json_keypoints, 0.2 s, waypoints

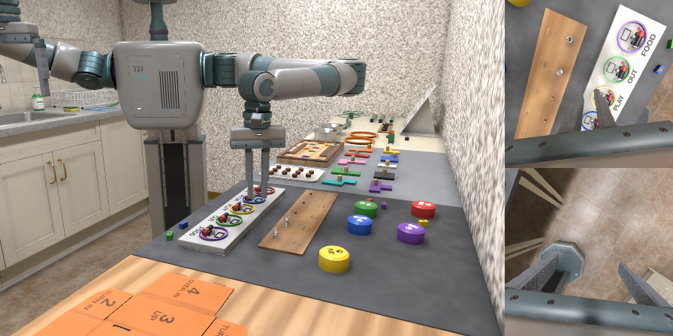R 441 -279 316, 0 0 -100, 0 -100 0, 128. L 539 333 74, 0 0 -100, 12 -99 0, 23. Base. Camera 1416 322 387, -96 0 -27, 0 100 0
{"right": {"points": [441.1, -279.6, 435.6, 440.9, -205.4, 315.7, 440.9, -353.4, 315.5]}, "left": {"points": [539.7, 332.6, 194.3, 541.9, 311.5, 74.3, 536.6, 353.7, 74.4]}, "base": [0.0, 0.0, 0.000]}

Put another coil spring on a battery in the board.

{"right": {"points": [441.1, -279.4, 435.6, 441.0, -205.2, 315.7, 440.9, -353.2, 315.6]}, "left": {"points": [579.3, 394.8, 189.3, 582.0, 374.6, 69.1, 576.7, 416.9, 69.4]}, "base": [-0.1, 0.2, 0.000]}
